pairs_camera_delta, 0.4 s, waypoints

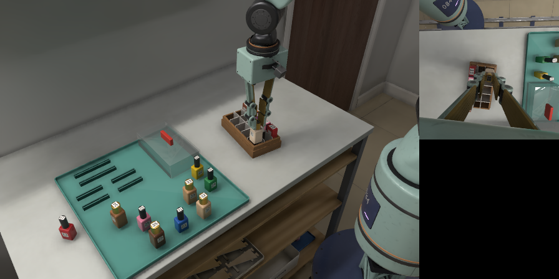R 149 -62 1155, 2 77 64, -88 32 -35, 23. Base. Camera 827, -2 -77 -64

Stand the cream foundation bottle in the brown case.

position x=+1 y=+27 z=+20 rotation rx=+0.1 ry=+0.0 rz=-0.1 grip=-9 | base forward=+0 left=+0 turn_left=+0.0
